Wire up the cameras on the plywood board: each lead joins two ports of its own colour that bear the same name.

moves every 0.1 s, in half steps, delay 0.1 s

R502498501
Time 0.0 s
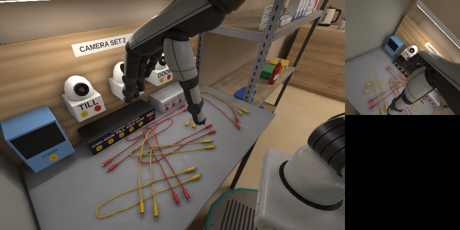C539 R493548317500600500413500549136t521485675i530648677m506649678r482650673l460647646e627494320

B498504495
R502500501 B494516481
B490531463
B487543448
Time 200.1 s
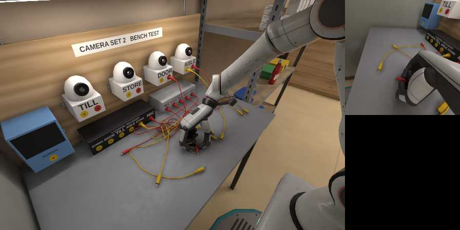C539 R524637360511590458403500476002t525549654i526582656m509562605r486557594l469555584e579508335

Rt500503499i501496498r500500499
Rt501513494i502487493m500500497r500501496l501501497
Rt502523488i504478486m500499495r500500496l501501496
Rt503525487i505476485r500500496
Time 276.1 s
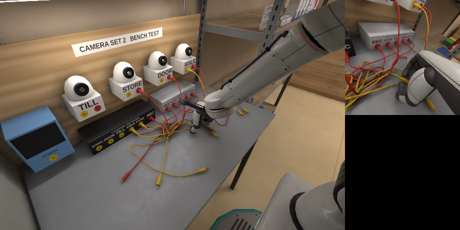C539 R523636395474596506524500597006t524547655i525587657m509562606r486557594l470555585e582497309

hold
R504498498t500505500i500495500
R510498498
R511500499i501495500
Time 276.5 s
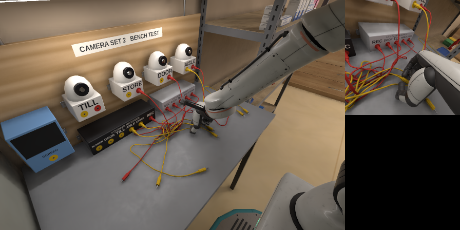C539 R523636395474596507524500597005t524548654i525586657m509562605r486557594l470555585e582497309

Rt500503500i501495500
Rt501503498i501496498r500500499
Rt502514493i503486492m500500496r500501496l500501497
Rt503523487i504477486m500499495r500500496l501500496
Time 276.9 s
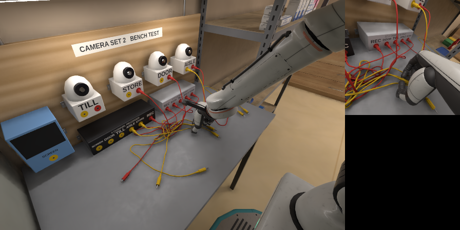C539 R525636395474596506524500597000t525551655i526581657m509561605r486557594l470555585e583496309

Rt503526486i504475485m500500495r500500496l501501496
Rm500500495r500500496l501501496
Ri504476485m500500496r500500496
Rm500500496r500501496l500501497
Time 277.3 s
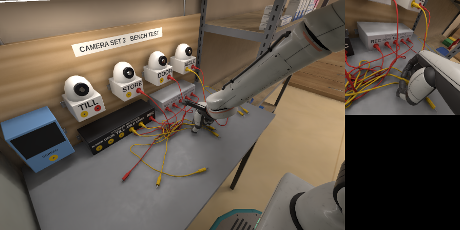C539 R525636395474596506524500597000t524553653i527579656m509561599r486557588l470557579e583496309

Rm500500496r500501496l500501497
Rm500500496r500501496l500501497
Rm500500496r500501496l500501497
hold
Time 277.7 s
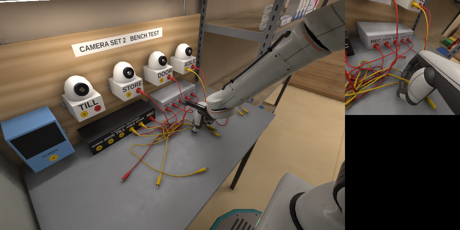C539 R525636395474596507524500597000t524553653i526579656m509561593r486558583l469558575e582496309

Rm500502498r499502498l500501498
hold
R500494500502502501500m500502498r499502499
R497484500502508501500
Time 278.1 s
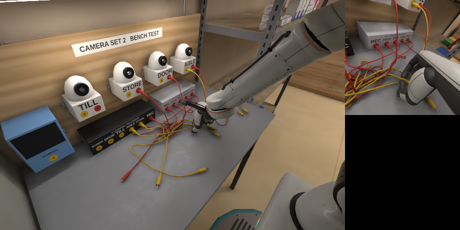C539 R525636395474596507524500597000t524553653i526580656m509563590r486560580l469559572e583496309

R496474499500512500500
R493468496500518500500
R490462490500524500500
R489460478498526499500
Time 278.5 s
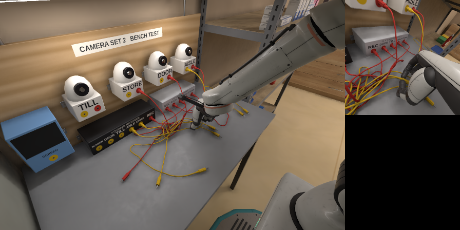C539 R523630395474596510535499594000t524553653i526580656m509564589r485561580l469559572e583496306

R491464467498528499500
R494476457500530500500
R497488459500524500500
R501496477
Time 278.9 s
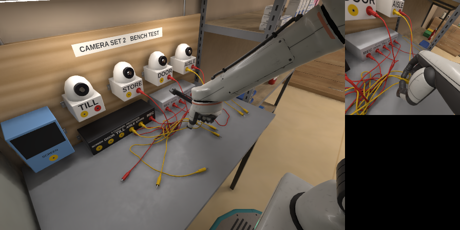C539 R521624387477596516555499584000t524553653i526580656m509564589r485561580l469559572e584495301

R499498494497502500500
R502500501
hold
hold
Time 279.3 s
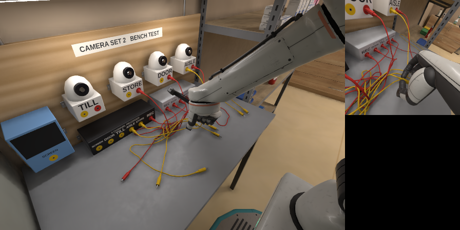C539 R521624386477596516557500582000t524553653i526580656m509564589r485561580l469559572e584495301

R499498479498512496500
R497500456497526495500
R493502445495532493500
R494502441494536492500
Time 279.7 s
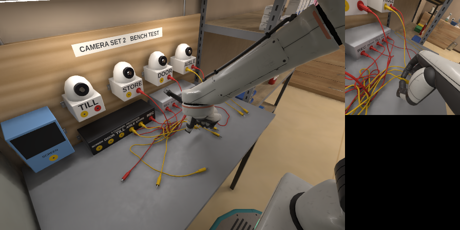C539 R521624381480597516564500576000t524553653i526580656m509564589r485561580l469559572e581495301

R494506441492536494500
R496510442491536495500
R497516443489536494500
R497522446489536494500
